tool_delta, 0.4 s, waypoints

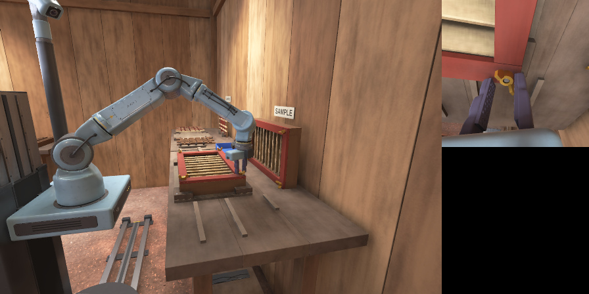R 92 292 825, 0 100 0, 83 0 56, 27. Base. Camera 391, 0 23 97, 100 0 0

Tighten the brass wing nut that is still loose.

R501497507500500501473 B500500500
